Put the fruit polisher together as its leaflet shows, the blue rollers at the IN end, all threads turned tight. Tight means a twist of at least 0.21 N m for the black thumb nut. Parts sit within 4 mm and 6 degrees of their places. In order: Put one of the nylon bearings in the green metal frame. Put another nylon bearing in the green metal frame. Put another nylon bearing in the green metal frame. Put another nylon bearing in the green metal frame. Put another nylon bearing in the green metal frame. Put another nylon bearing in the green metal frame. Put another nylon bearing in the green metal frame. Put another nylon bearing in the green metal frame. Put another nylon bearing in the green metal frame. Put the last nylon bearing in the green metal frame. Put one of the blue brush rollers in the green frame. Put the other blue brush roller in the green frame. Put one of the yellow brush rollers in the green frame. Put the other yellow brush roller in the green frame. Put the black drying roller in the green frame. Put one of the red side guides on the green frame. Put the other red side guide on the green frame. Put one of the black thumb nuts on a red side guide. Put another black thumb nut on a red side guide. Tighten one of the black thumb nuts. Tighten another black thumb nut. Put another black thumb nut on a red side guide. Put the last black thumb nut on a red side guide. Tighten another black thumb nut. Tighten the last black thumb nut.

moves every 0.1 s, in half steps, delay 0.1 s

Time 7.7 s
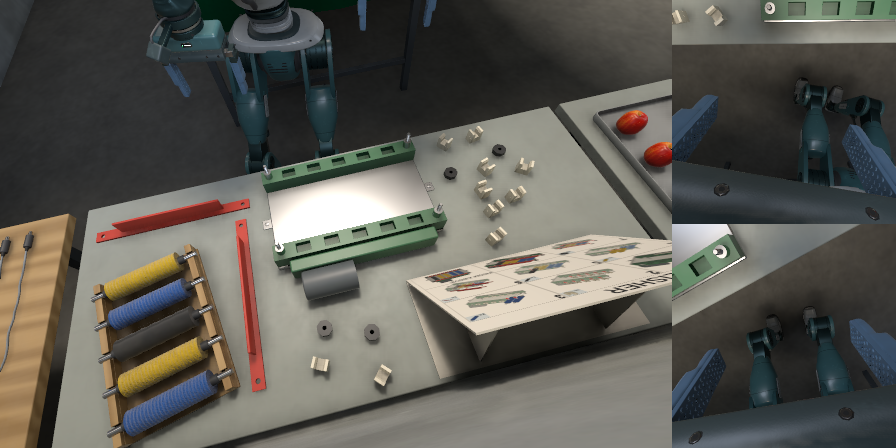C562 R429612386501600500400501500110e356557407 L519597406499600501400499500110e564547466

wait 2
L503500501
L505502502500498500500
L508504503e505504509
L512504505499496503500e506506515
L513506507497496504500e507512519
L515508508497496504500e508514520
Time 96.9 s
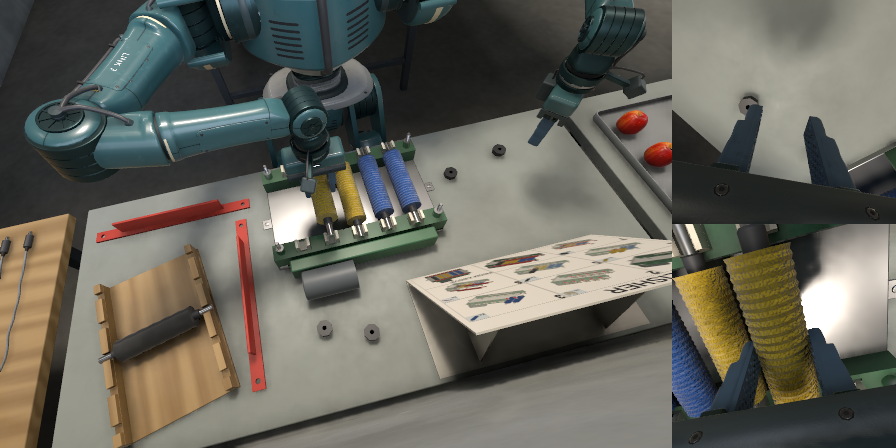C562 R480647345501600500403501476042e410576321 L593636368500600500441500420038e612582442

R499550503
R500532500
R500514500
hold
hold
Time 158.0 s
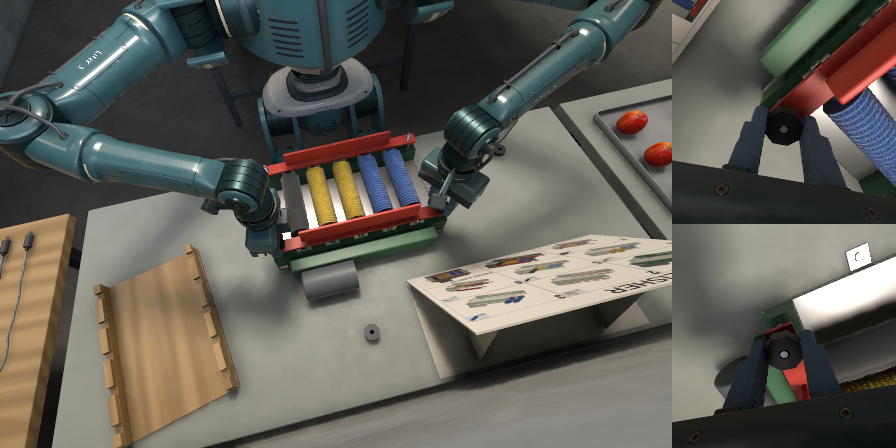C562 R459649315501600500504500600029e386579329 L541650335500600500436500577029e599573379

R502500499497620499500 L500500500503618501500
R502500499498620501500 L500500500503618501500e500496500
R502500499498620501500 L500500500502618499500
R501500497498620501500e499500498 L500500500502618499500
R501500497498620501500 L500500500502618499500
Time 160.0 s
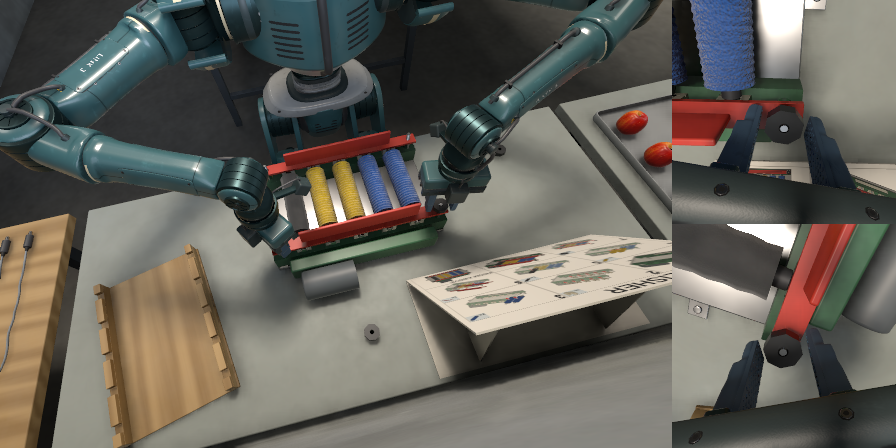C562 R460648315501600500574499432039e386580330 L541648335500600501600500503039e599572379

R531446473499466503500 L526454529500466500500
R553464455499446503500 L545480549500446500500
R569486442499430503500 L561512563500430500500
R579498435499420503500 L569530573500420500500e541518594
R580502432499416503500 L570532574500416500500
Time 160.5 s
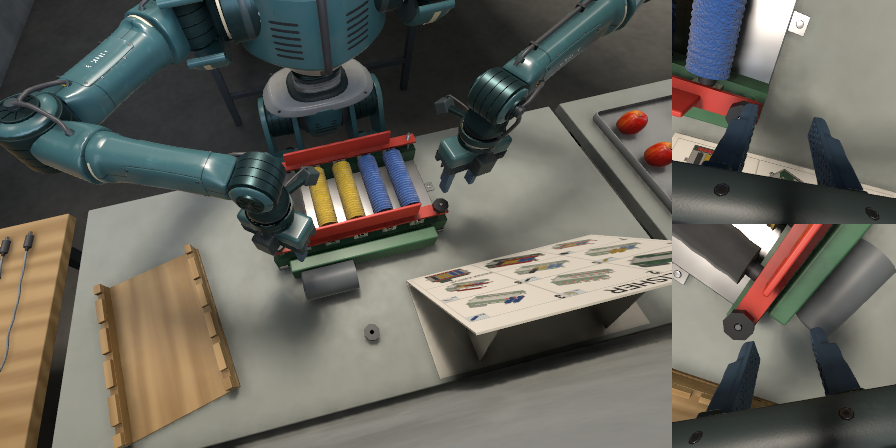C562 R470638306500600499594500465046e397576324 L551642345500600500591500541046e607571393

R580506432499414503500 L570532574500416500500
R582514431499414503500 L571532576502416499500
R582536431499416503500 L571532576502416499500
R580562432499418503500 L571532576500416500500
R572582438499424503500 L571534576500416500500
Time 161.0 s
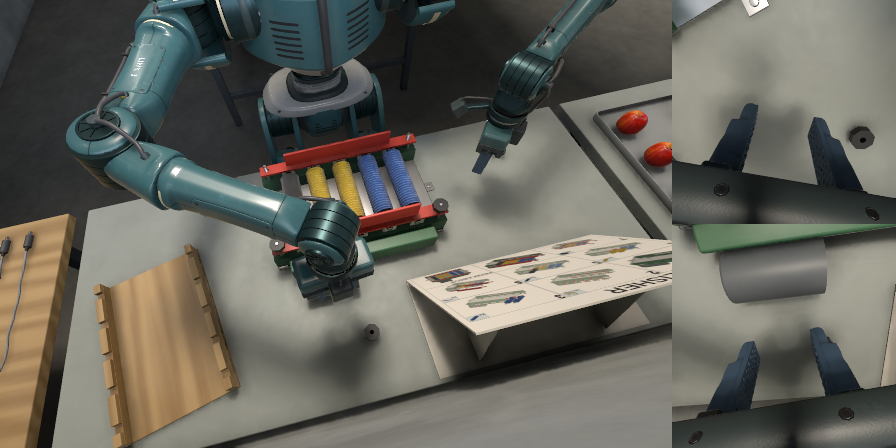C562 R492641288498600498591503541046e424579319 L569650365500600500536500593046e614579424

R560586447497434504500 L571532576500418500500
R542566463497454504500 L562530567500426500500e470520603
R523540479498474501500 L552526557502438499500e470520583
R508518489497488499500 L535518538502458499500
R502506495 L519510519500476500500
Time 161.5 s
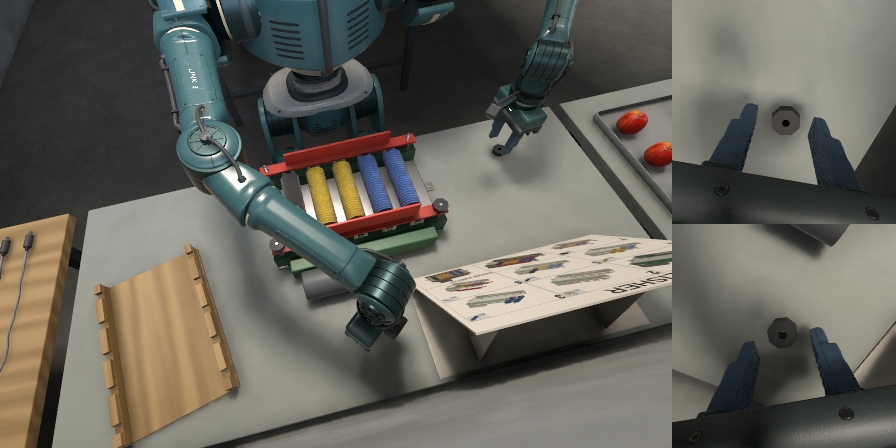C562 R506658276497600496560505580046e449590323 L586658384500600500467500594046e608585454

R501502497500500500500 L508506507
hold
L500500500
hold
R498500501500502500500 L500500500502500499500
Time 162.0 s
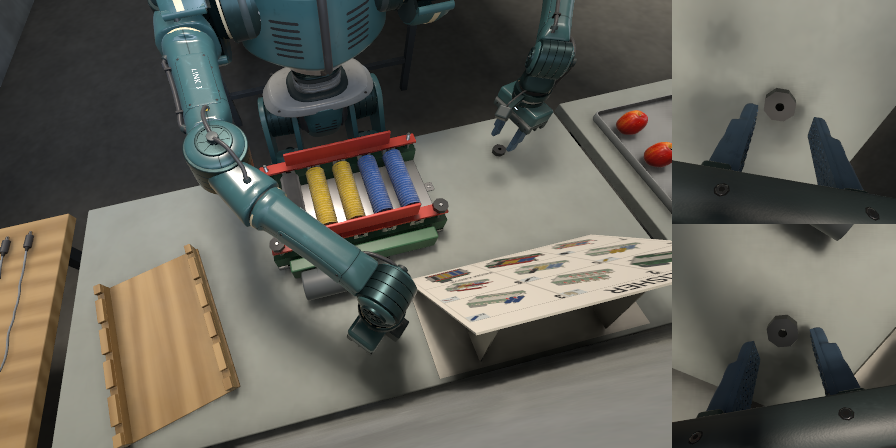C562 R506659276497600496559505581046e450591324 L589660386500600500457500590046e606586458

R499508498500512500500 L500508496502494499500
R501518497500520500500 L501518493500488500500
R499532498500516500500 L501532493500490500500
R499538498498508501500 L501538497
R497534499 L499530498e511488481
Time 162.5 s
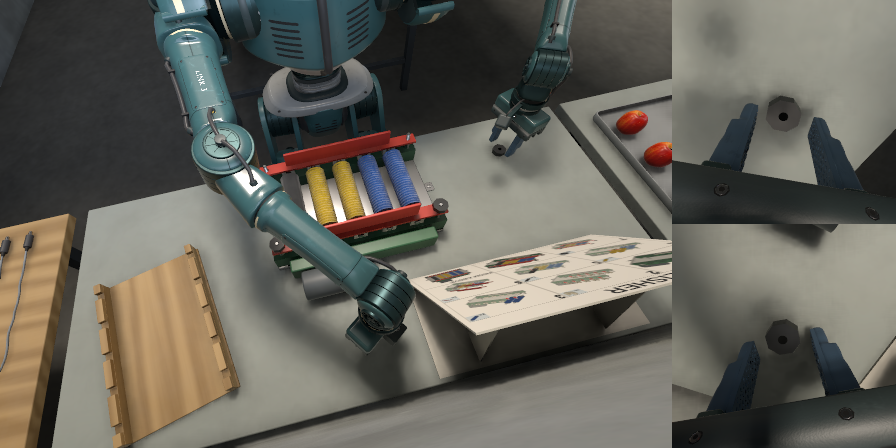C562 R506664275497600496567505574046e452593325 L589665385500600500451500587046e608585454

R500520500500500500472 L500518500500500500472
R500510500 L500508500
hold
hold
hold
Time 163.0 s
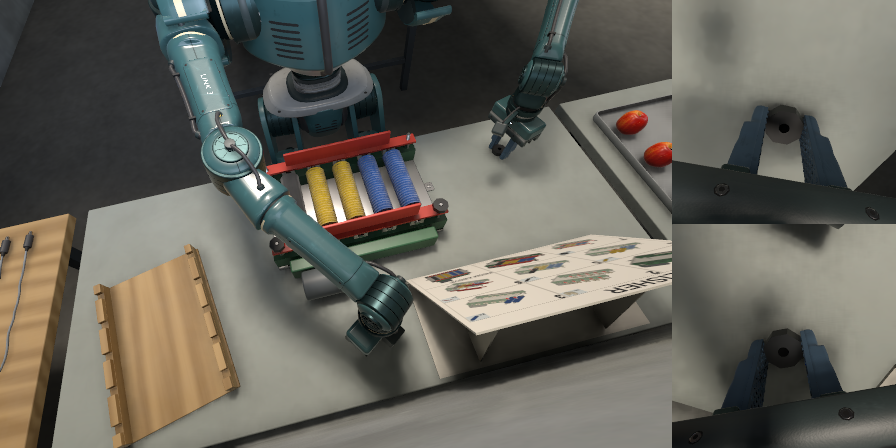C562 R506668275496600496567505574030e453596326 L589668385500600501451500587029e609584451

hold
R498496501 L497498499499498498500
R496478505500496500500 L492480497499494498500
R491456509500490500500 L483456493500488500500
R479428524502474499500 L459428481499474503500
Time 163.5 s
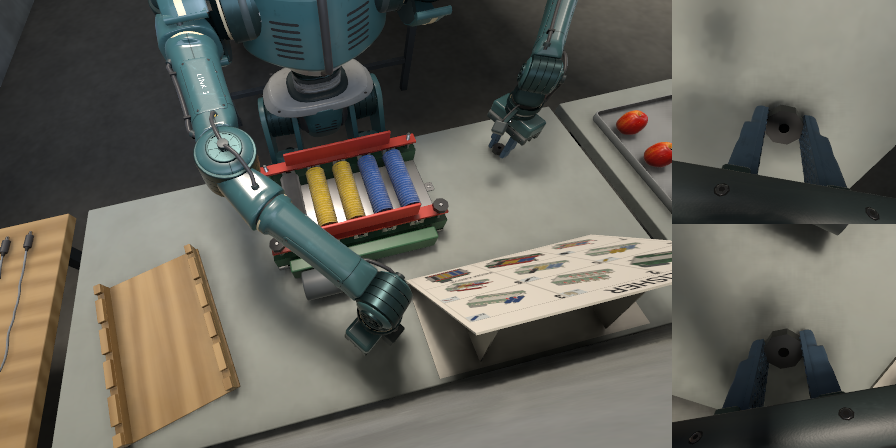C562 R505665276496600496566505575029e451595325 L588665385501600500449500586029e609584452

R467408541503456501500 L433408469499458503500
R457398556504442500500 L409400459500444500500
R449398567505430502500 L392400452500434500500
R443408572505424502500 L383406448501428502500e520456350
R442420575506422504500 L380416447501424502500e504436332
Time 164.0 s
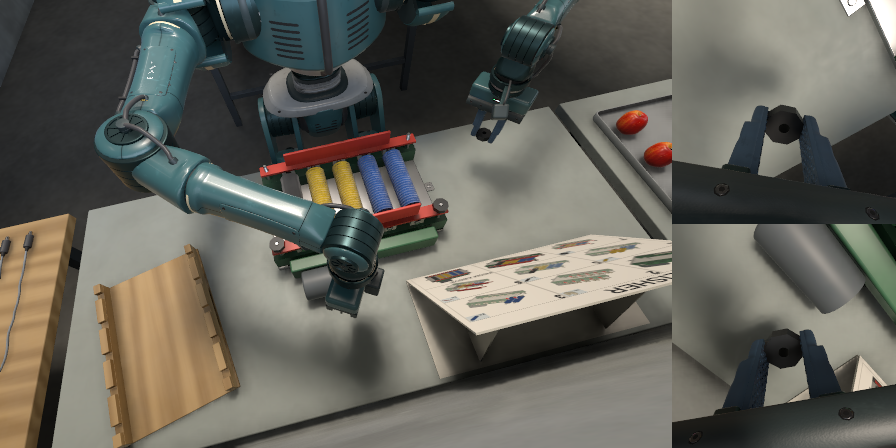C562 R495640289498600496522505597029e429580319 L566641375501600499415501553029e613581438

R440442576506422504500 L384436449501426502500
R439470578505418502500 L389466454499430503500
R438490581507416501500e425492516 L406488461499442503500
R436498582507414501500e427498520 L436498472499460503500
R438500581505414502500e430498522 L465502484499478503500
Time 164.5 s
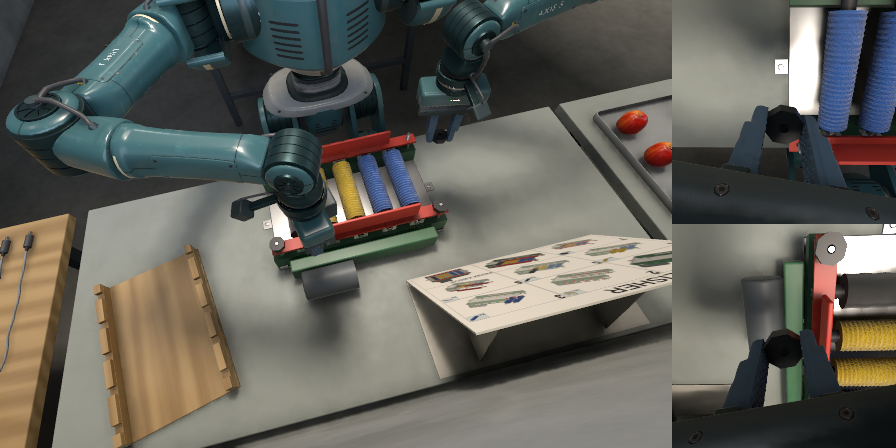C562 R478630310498600498450501587029e406573322 L539629363501600500400501496029e608567397

R439500583504414500500 L486502494
R437500584504416500500 L496500497500498500500
R436500582504416500500
R441500578504418500500
R448500569504426500500
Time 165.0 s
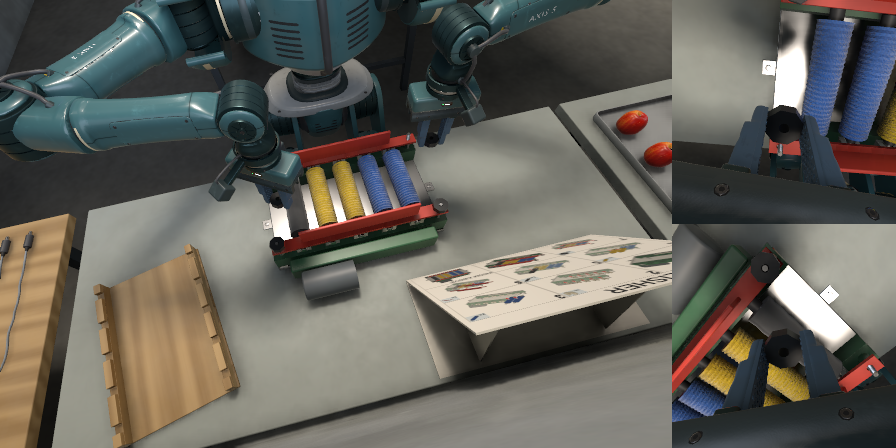C562 R461630331500600499404500527029e388574329 L536629362500600500401500489029e605565391

R459502555503442501500
R473502534503464501500
R488500515500482500500
R496500505500494500500
hold
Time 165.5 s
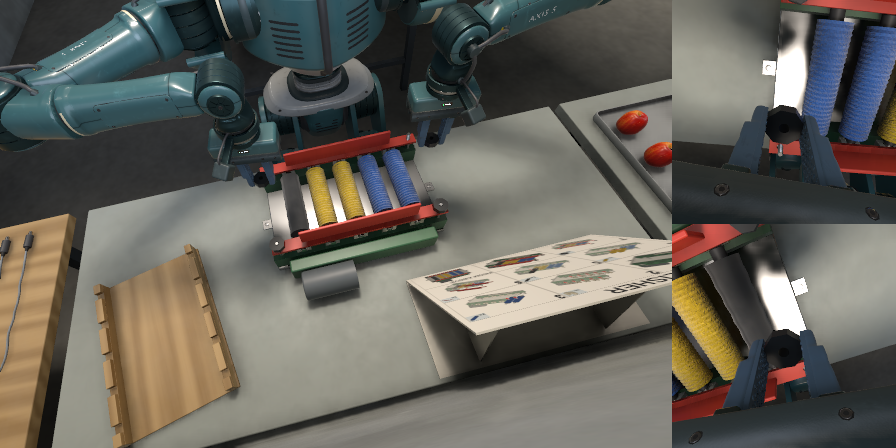C562 R453630342500600500401500489029e378575335 L536629362500600500401500490029e605565391

R500500500
hold
B496500500
B485500500
B469500500
B457499500
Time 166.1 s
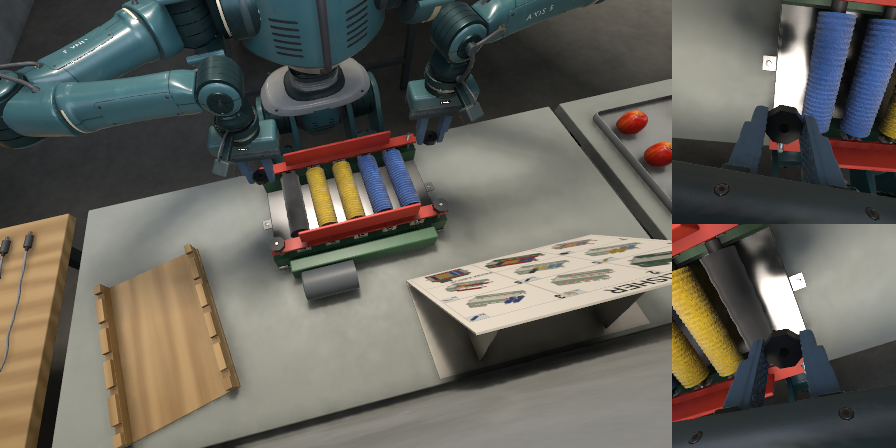C562 R452630345500600500401500489029e377575338 L536630365500600500401500490029e605565393

B454499500
B461499500
B476499500
hold
hold
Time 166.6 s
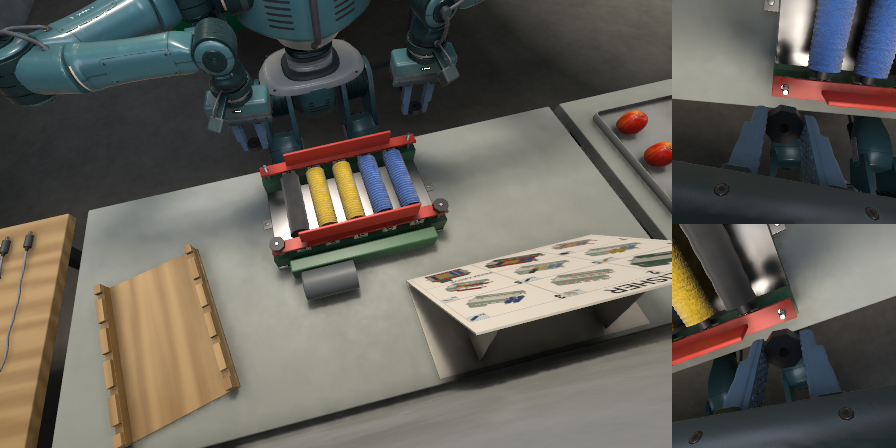C562 R447630364500600499401500489029e372575357 L530629385501600499401501490029e599565413

hold
hold
hold
hold
hold
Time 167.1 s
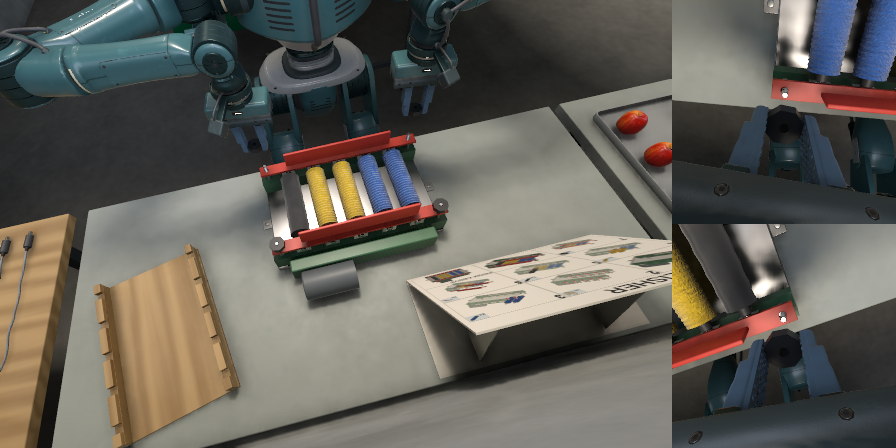C562 R447630363500600500401500489029e372575357 L531629384500600500401500490029e599565413

R501510502 L499512503
R501522502 L497524504501500502500
R501538502 L497542504
R500548500499500498500 L500552500
R500538500 L500544500
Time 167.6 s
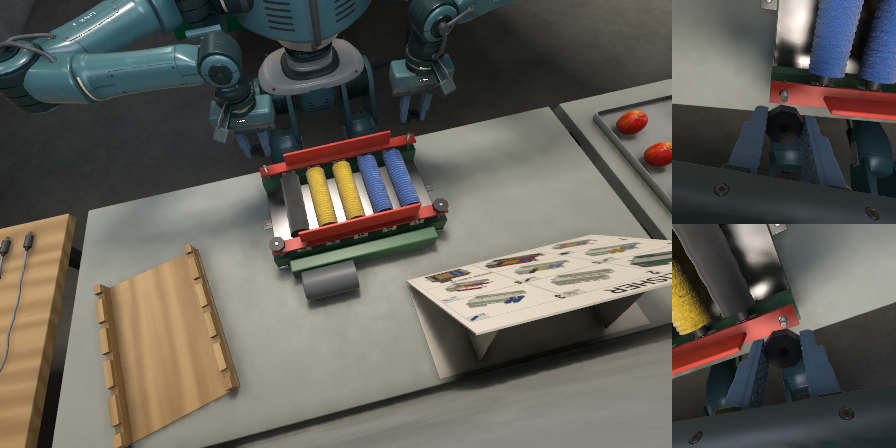C562 R447636363500600500401500489029e372578356 L530636384500600501401500490029e599568412

R500522500 L500526500
R500510500 L500510500500500500500
hold
L500500500
hold
R500500500 L500502500
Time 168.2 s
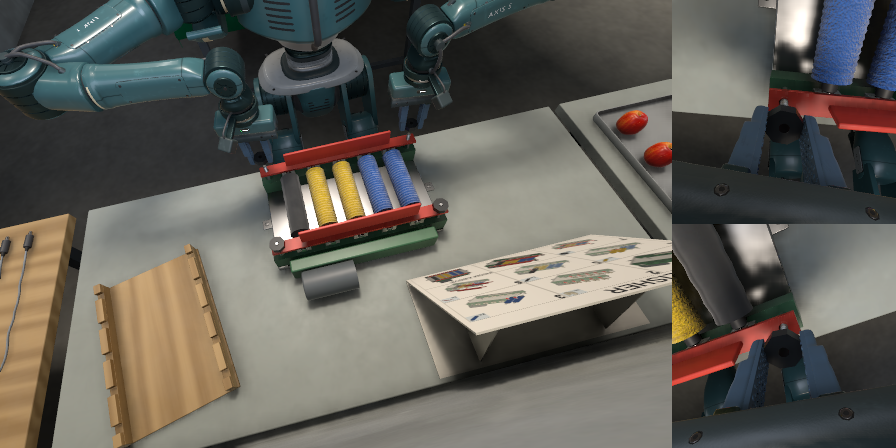C562 R447640363501600500401501489029e372581357 L530641384500600501401500490029e599571411

R501510502 L500510500502500499500
R499520503500498500500 L500518500
R499526503 L500522500
R500524500 L500522500501500502500
R500516500499500498500 L500516500
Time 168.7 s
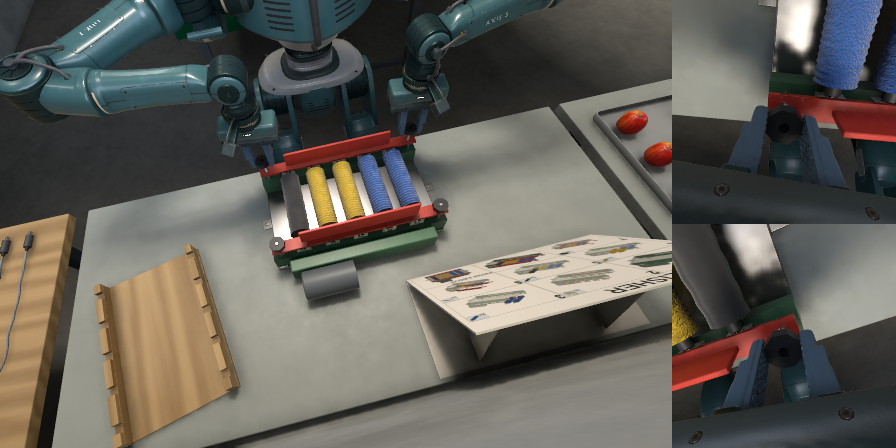C562 R447645364501600500401501489029e372583357 L530645384500600502401500490029e599573409

R500510500 L500510500
R500506500 L500504500
L500502500
hold
hold
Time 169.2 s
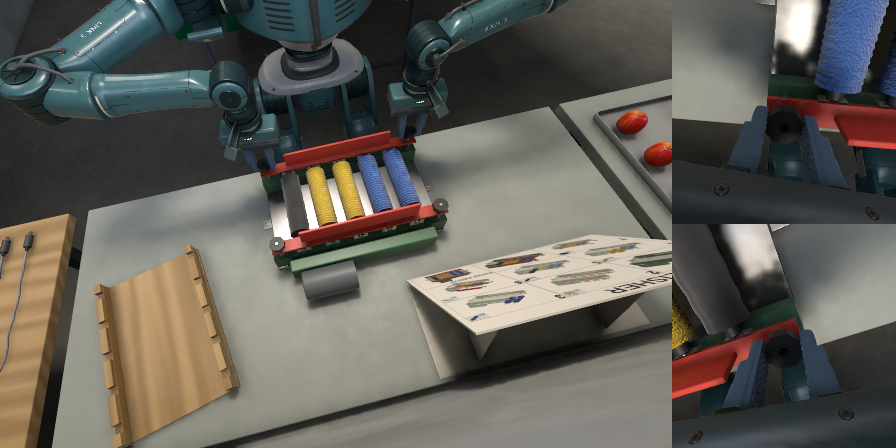C562 R448647364501600499401501489029e372584357 L530647384499600502401499490029e599574409

R500504500 L500504500
R500508500 L500508500
R500510500 L500510500
R500508500500508500500 L500508500500508500500
R500506500500548500500 L500506500500546500500e495494494
R500506500500590500500 L500506500500588500500
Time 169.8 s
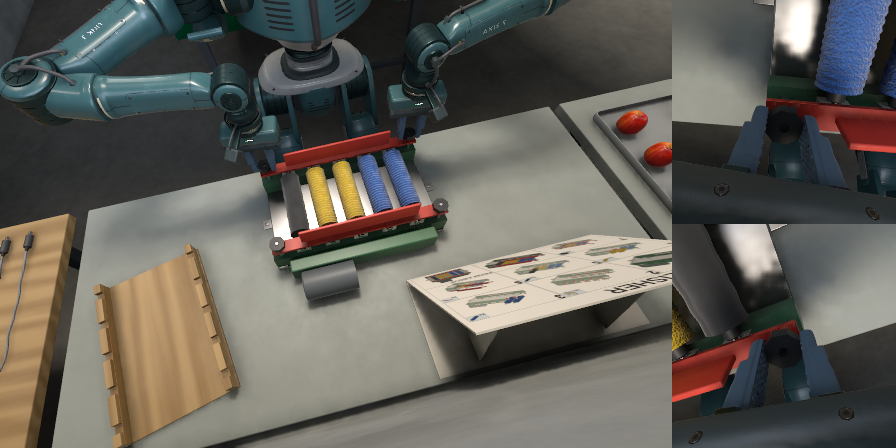C562 R447648364501600499400501491029e372585357 L530648384499600502400499492029e599575409

R500506500502612499500e498504501 L500506500501608502500
R500506500502618499500 L500506500501614502500
R500506500502618499500 L500506500499614503500
R500506500502618499500 L500506500499614503500e497492499
R498506501501618497500 L500506500501614502500
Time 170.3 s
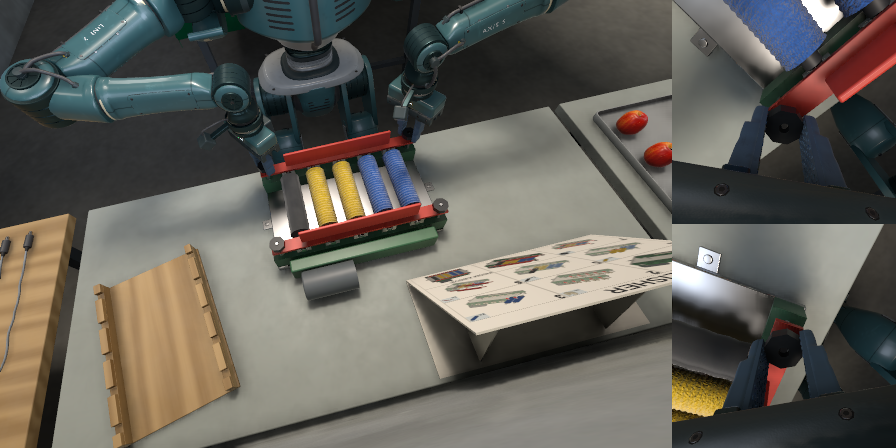C562 R448648364501600499435501576029e372586357 L530648384500600502433499574029e598573408

R498506501501618497500 L500506500501614502500
R498506501501616497500e498510505 L500506500502614504500
R498506501502616499500 L500506500502614504500
R499506503502618499500 L500506500501612502500e503494501
R499504503501618497500 L500506500501612502500
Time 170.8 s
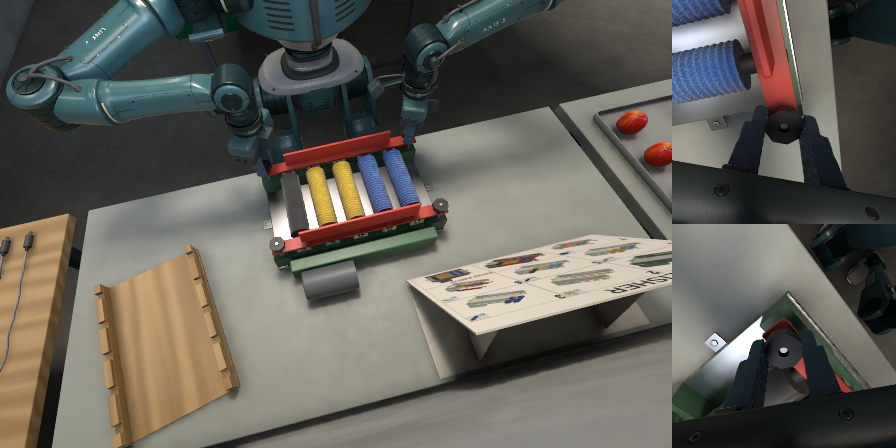C562 R448648363501600499535501594029e372589357 L530648384500600501530499595029e598572408

R499504503501618497500e496506505 L500506500501614502500
R499504503501618497500 L500506500501614502500
R499504503502616499500 L500506500502614504500
R499504503501616497500 L500504500502614504500e498494501
R499504503501618497500e496508505 L500504500502614504500
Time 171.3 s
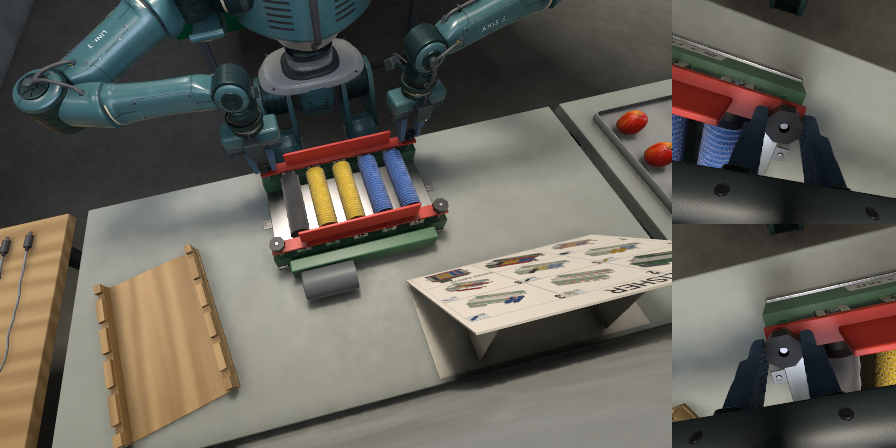C562 R448648363501600498599500514029e372592358 L530648384500600501597499523029e598570407

R499504503503618496500 L500504500499614503500
R499504503503618496500 L500504500499614503500
R501504502501612497500 L500504500502608504500
R501504502501580497500 L500504500502578504500
R501504502501544497510 L500504500501542502510
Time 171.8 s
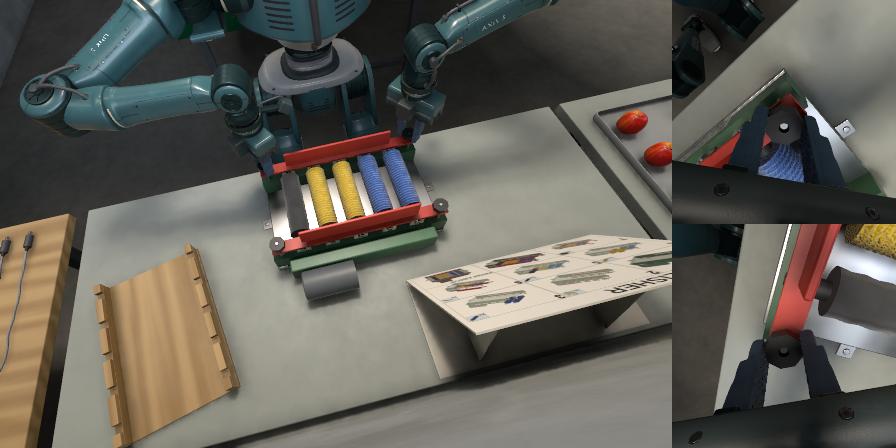C562 R447648363500600499561499421029e372594359 L530648384500600501571501429029e597568407

L500504500501518502500
R501502502499506498500
hold
R500500500500492500500e499492498 L501500502500492500500e498494501
R500500500500450500500e501488497 L500500500500450500500e501496502
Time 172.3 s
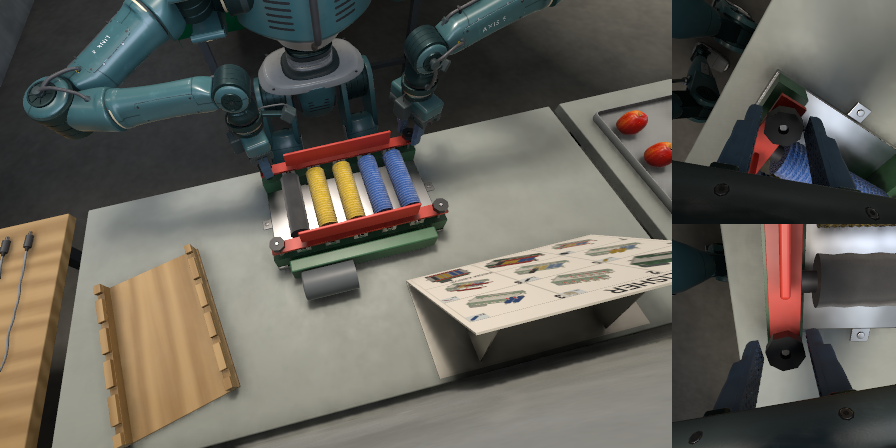C562 R447649364501600499544498410039e372595359 L530649384500600502556502417039e597569407

R499500498500406500500 L500500500500406500500
R500500500500384500500 L500500500500384500500
R500500500499378503500 L500500500501380497500e502502499
R500500500499378503500 L500500500501378497500
R500502500500378500500e499486498 L500500500499378498500
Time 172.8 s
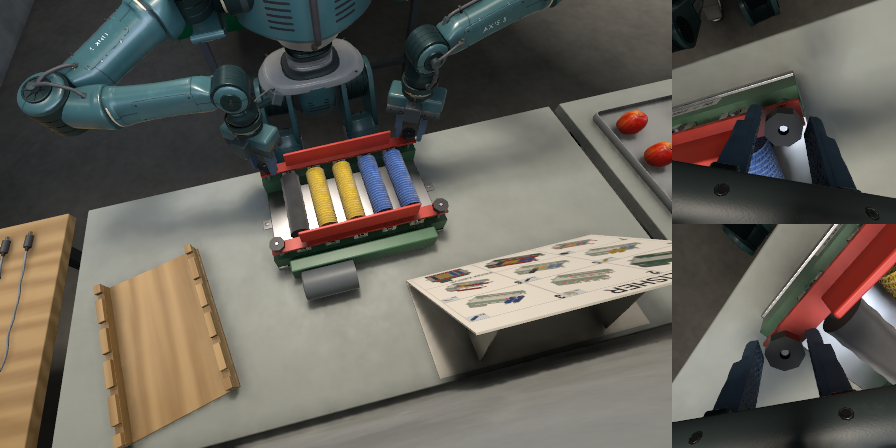C562 R447649364501600499595499469039e372593358 L530649384500600502598501482039e598569407

R500502500500378500500 L500502500499378498500
R500500500500378500500 L500500500502378499500e500504500
R502500499500378500500 L500500500502378499500
R499500498500378500500 L500500500499378498500
R500500500498378501500e503486496 L500502500499378498500
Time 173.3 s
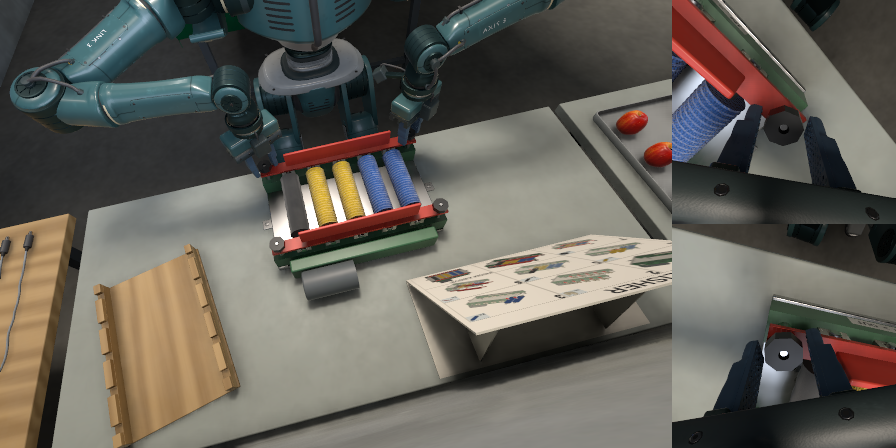C562 R447649363501600500569499572039e372590358 L530649384500600502559499581039e598571408

R500500500498380501500 L500500500500378500500e498506501
R500500500500378500500 L500500500500378500500
R500500500501378502500 L500500500499380498500
R500500500501378502500 L500500500501380497500e502506499
R500500500500378500500 L500500500502378499500
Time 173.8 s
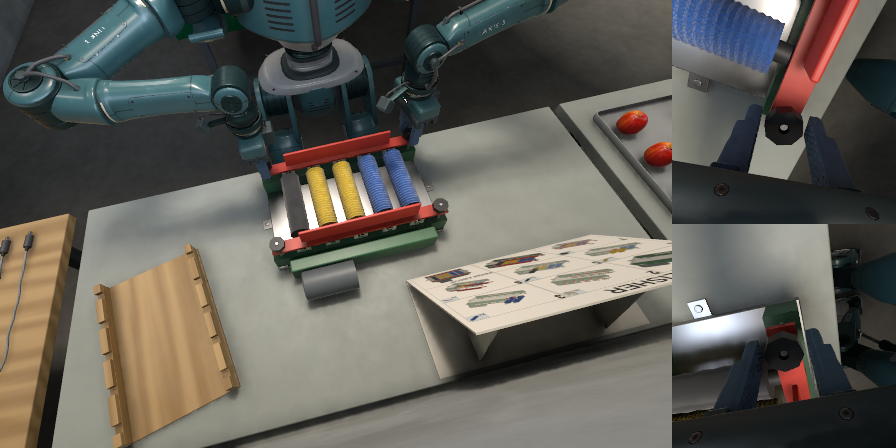C562 R447649363501600500465501594039e372588357 L530649384500600501453499588039e598574408

R500500500500378500500 L500500500500378500500e501504502
R500500500500380500500 L500500500500378500500
R500500500500380500500 L500500500500378500500
R500500500500378500500e503488496 L500502500499378498500e502506499
R500500500500378500500 L500500500499378498500
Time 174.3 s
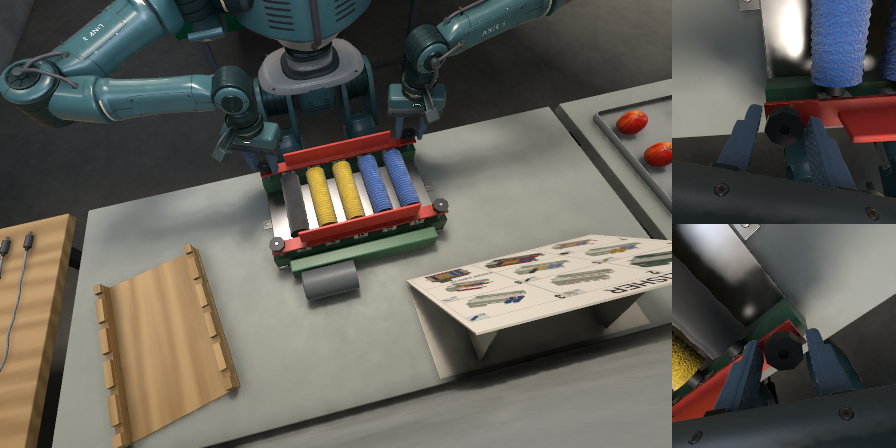C562 R447649363501600500400501509039e372586357 L530649384500600501400500496039e599575409

R500500500500378500500 L500500500500378500500
R500500500500378500500 L500500500500378500500e501504502
R500500500498384501500 L500500500500386500500
R500500500498416501500 L500500500500416500500
R500500500500452500500e504490498 L500502500500450500500
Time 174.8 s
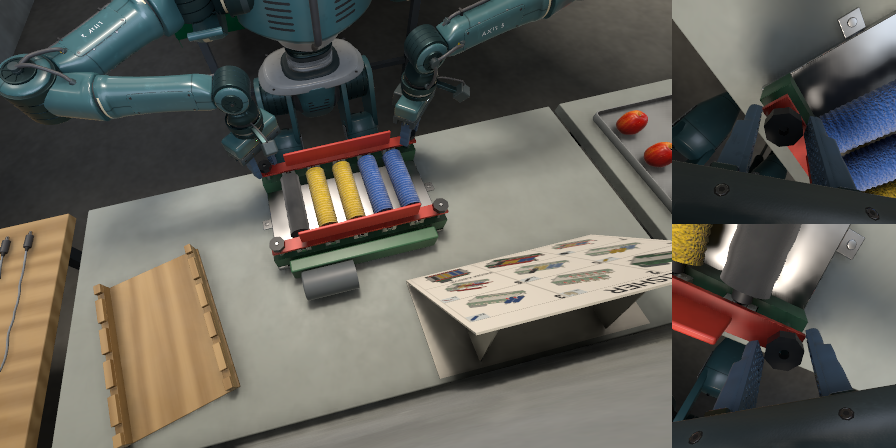C562 R447649363501600500447500415039e373584356 L530649384500600501459501409039e599577409

R500500500501478502500 L500500500500478500500
hold
R500500500
hold
R500500500500500500479 L500500500500500500479
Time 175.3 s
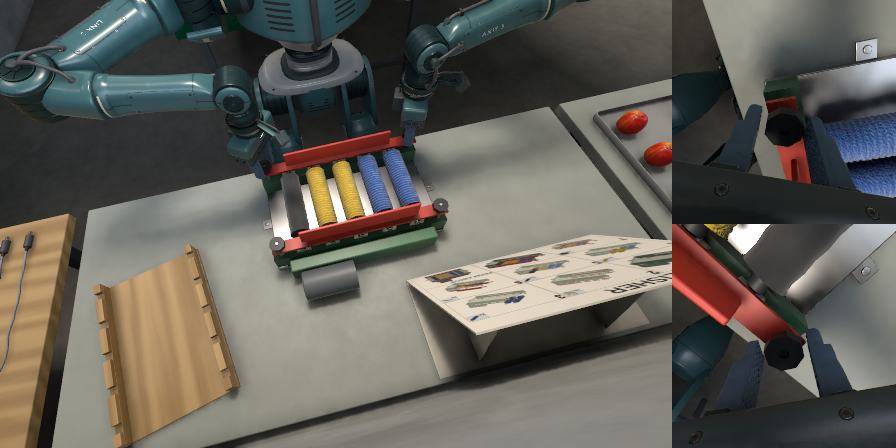C562 R447649363500600500468500405039e373582356 L530649384500600501481501402039e599578409

hold
hold
hold
R500500500500508500500 L500500500500510500500
R500500500499550498500 L500500500500550500500
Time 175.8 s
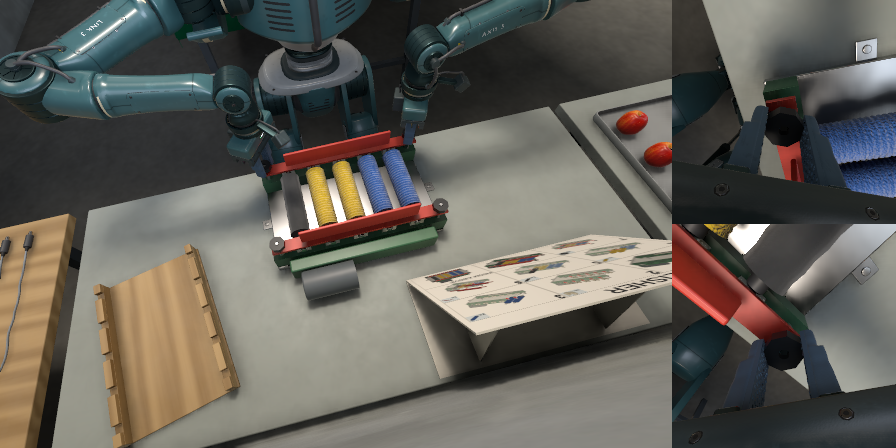C562 R447649363500600500468500405029e373582356 L530649384500600501480501402029e599578409

R500500500499596498500 L500500500500594500500e498488496
R500500500500618500500 L500500500500616500500
R500500500500620500500 L500500500500622500500
R500500500499620498500 L500500500500622500500
R500500500499622498500e496504502 L500500500500622500500e501490497
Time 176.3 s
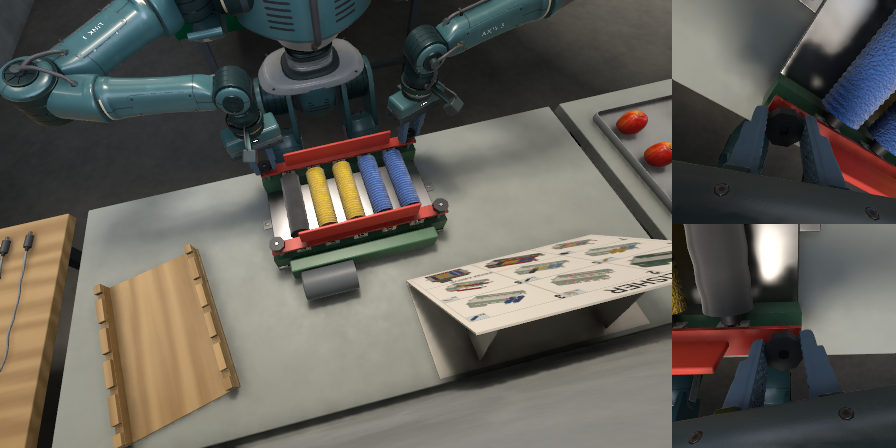C562 R447649363500600500406500467029e373584356 L530649384500600501410501455029e599576409

R500500500500622500500 L501500502500622500500
R500500500500622500500 L501500502501622502500
R500500500499622498500 L501500502501622502500e501490502
R500500500500622500500 L501500502500622500500
R500500500500622500500 L501500502500622500500
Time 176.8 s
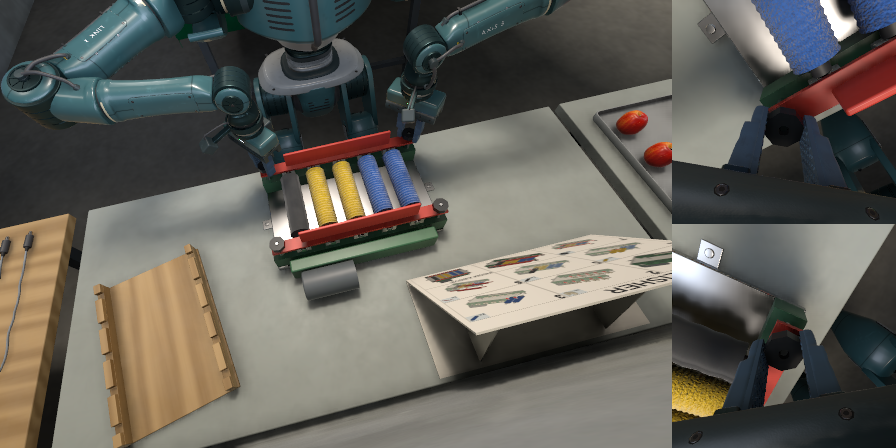C562 R447649363501600500429500571029e372587357 L530649384500600501421500561029e598574408

R500500500498622501500e496504502 L501500502501622502500e499492503
R500500500500622500500 L503500501500622500500
R500500500500622500500 L503500501500622500500
R500500500498622501500 L502500499502622499500e498488496
R500500500498622501500 L502500499500620500500
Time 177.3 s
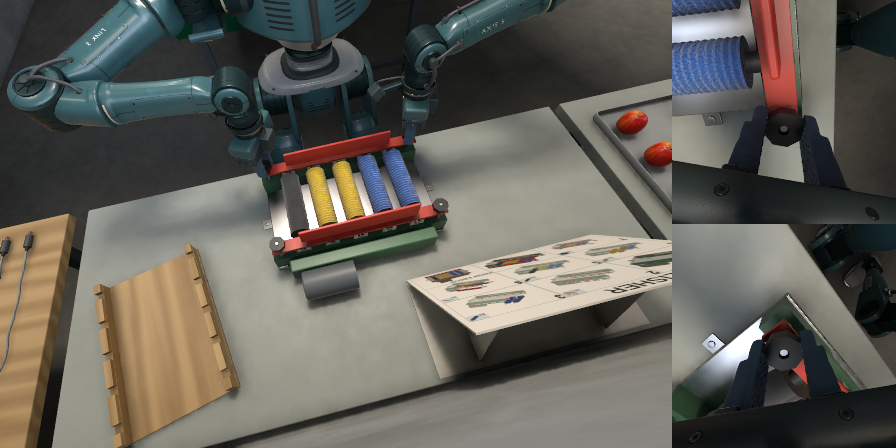C562 R448649363501600500533499594029e372589357 L530649384500600501521499598029e598572408

R500500500500622500500e498502501 L502500499500622500500
R500500500500622500500 L502500499500622500500
R500500500500622500500 L502500499500622500500e500490500
R500500500500622500500 L502500499500622500500
R500500500500622500500 L502500499500622500500
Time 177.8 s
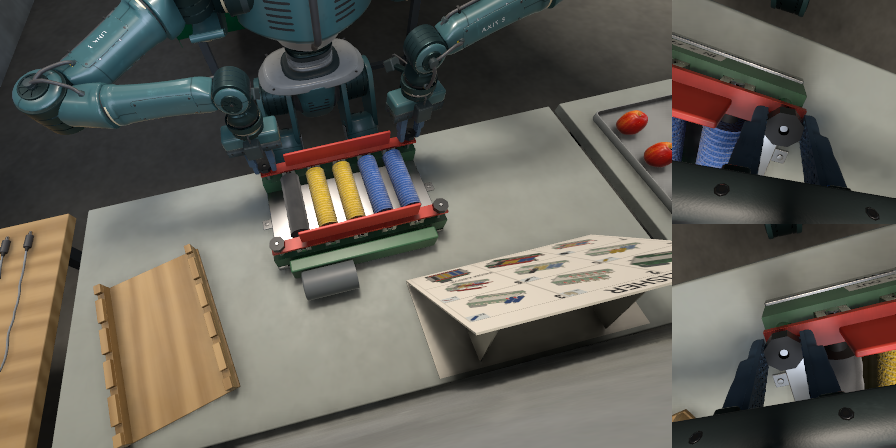C562 R448649363501600500599499511029e372591358 L530649384500600501597500524029e598570407

R500500500500622500500 L502500499500622500500e494490496
R500500500500622500500 L500500500500622500500
R500500500500616500500e498506501 L499500498500616500500
R500500500500584500500 L499500498500584500500
R500500500500548500510 L500500500500548500510
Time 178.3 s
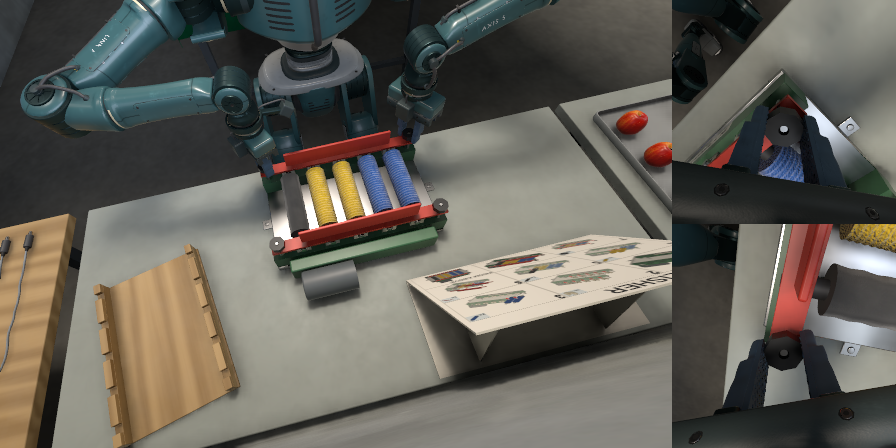C562 R447649363501600499557499418029e372594359 L530649384500600501567500426029e597568407

R500500500500522500500 L500500500500522500500
hold
hold
R500500500500490500500 L500500500500492500500
R500500500500450500500 L500500500500450500500
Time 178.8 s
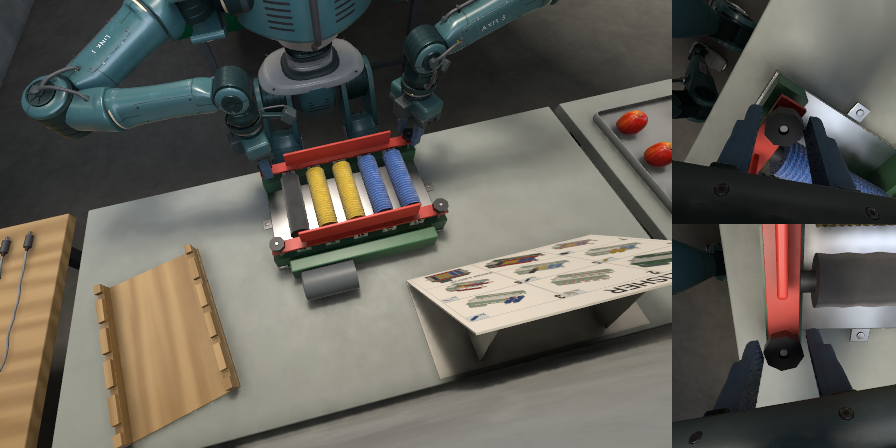C562 R447649363501600499545499411039e372595359 L530649384500600500556500417039e597568407

R500500500500406500500 L500500500500404500500e500502500
R500500500500382500500 L500500500500382500500
R500500500500378500500e501486497 L500500500500380500500
R500500500500378500500 L500500500500378500500
R500500500500380500500 L500500500500378500500e500504500
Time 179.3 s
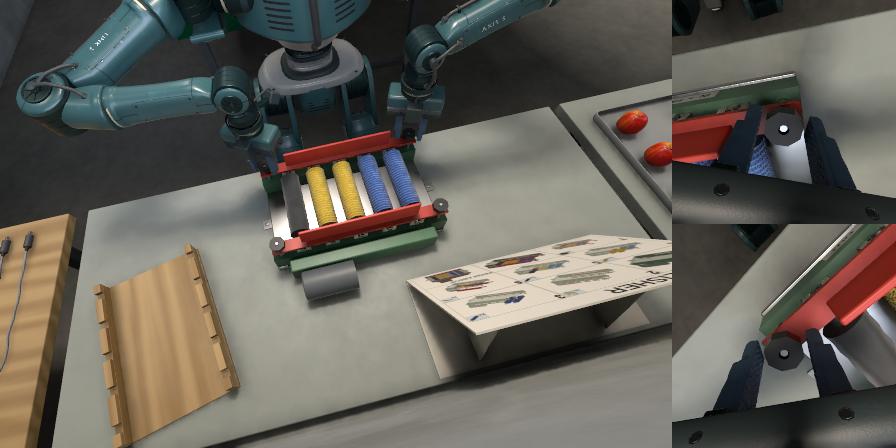C562 R447649363501600500598499480039e372593358 L530649384500600501600500493039e597569407

R500500500500380500500 L500500500500378500500
R500500500500378500500 L500500500500378500500
R500500500500378500500e503486496 L500500500500380500500
R500500500500378500500 L500500500500380500500
R500500500500378500500 L500500500500378500500e497504499
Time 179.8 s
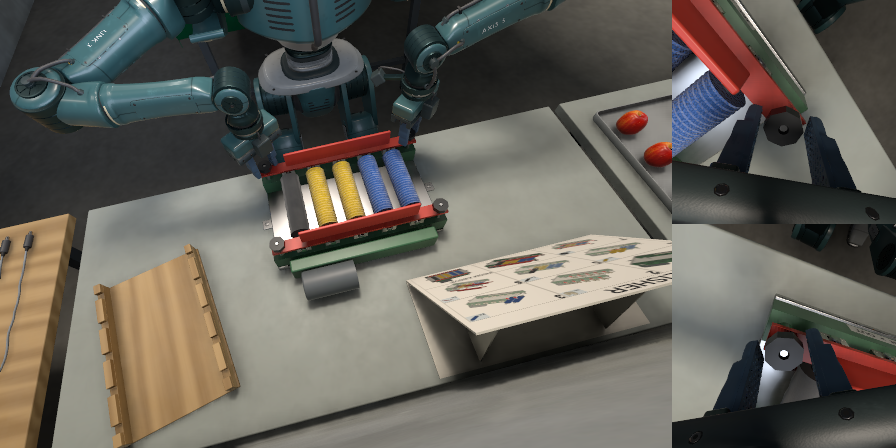C562 R447649363501600500561499580039e372590358 L530649384500600501550500587039e598571408

R500500500500378500500 L500500500502378499500
R500500500500378500500 L500500500502378499500
R500500500500378500500e501488497 L500502500500378500500e500506500
R500500500500380500500 L500500500499378498500
R500500500500380500500 L500500500500378500500
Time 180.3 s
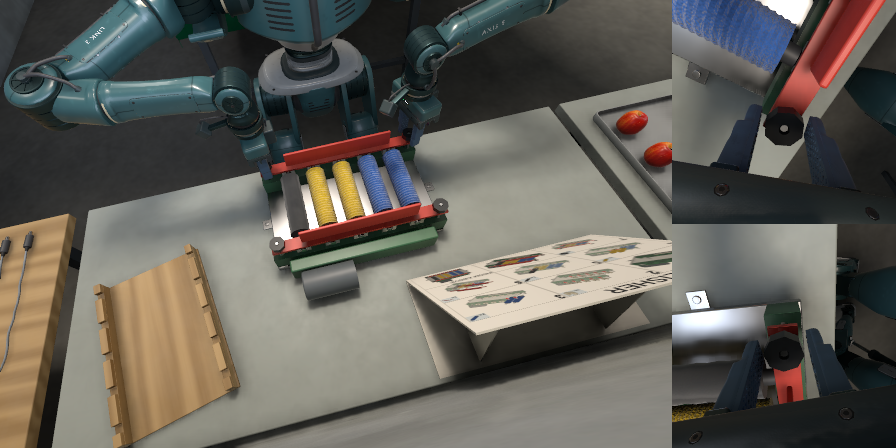C562 R447649363501600500454500589039e372588357 L530649384500600501443499582039e598573408

R500500500500378500500 L500500500500378500500
R500500500500378500500e501488497 L500500500500380500500e500504500
R500500500500378500500 L500500500500380500500
R500500500500378500500 L500500500500378500500
R500500500500378500500 L500500500500378500500
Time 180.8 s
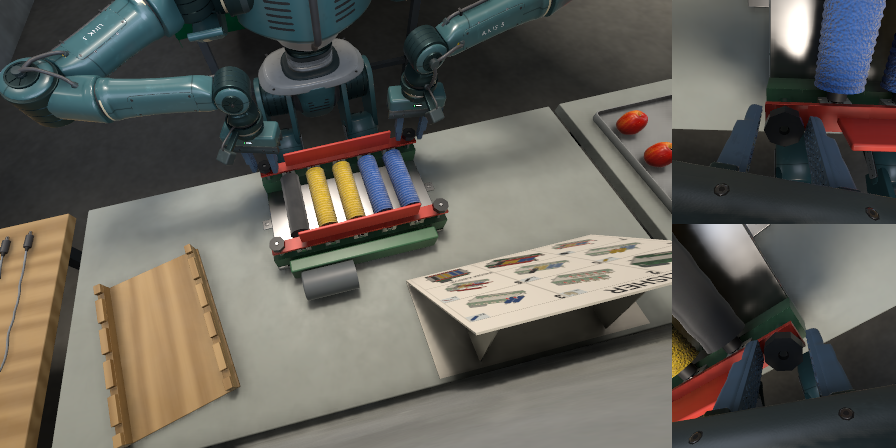C562 R447649363501600500400501498039e372585357 L530649384500600501401500485039e599575408

R500500500500378500500e503488496 L500500500500378500500e503502501
R500500500500378500500 L500500500500378500500
R500498500500386500500 L500500500500384500500
R500500500500416500500 L500500500500416500500
R500500500500450500500 L500500500500452500500
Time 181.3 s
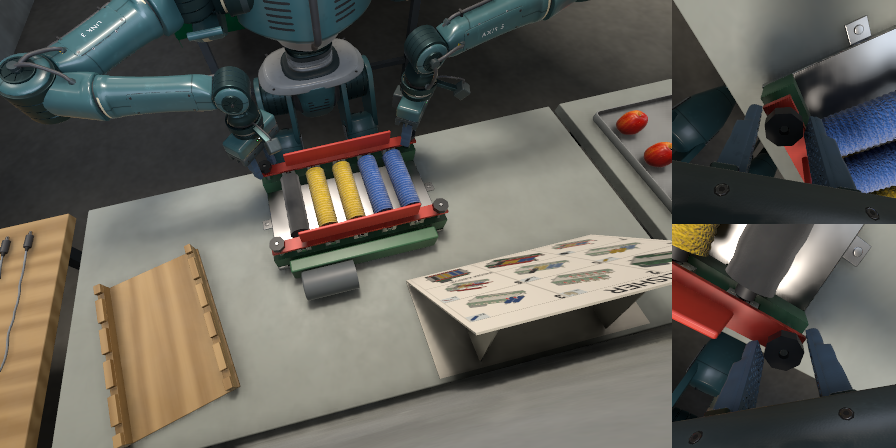C562 R447649363501600500454500411039e373583356 L530649384500600501467501406039e599577409

R500500500498478501500 L500500500500478500500
hold
R500500500500500500500
hold
hold
R500500500500500500479 L500500500500500500479
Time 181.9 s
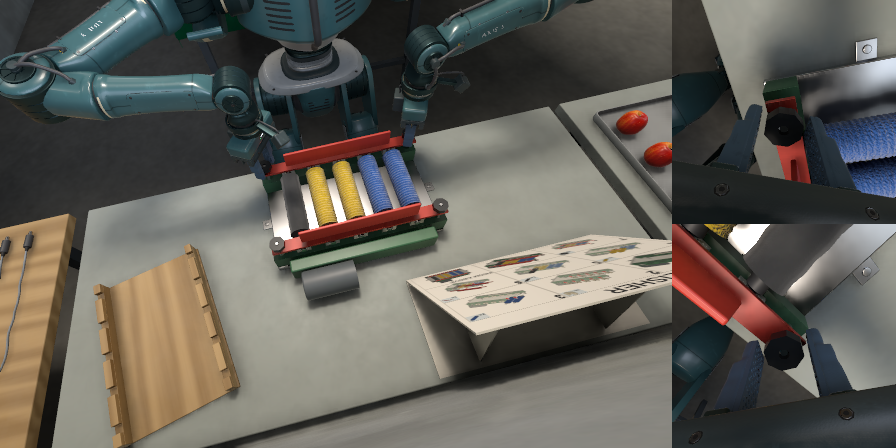C562 R447649363501600500468500405039e373583356 L530649384500600501481501402039e599578409

hold
hold
hold
R500500500500508500500 L500500500500508500500
R500500500500550500500 L500500500500550500500e499492498
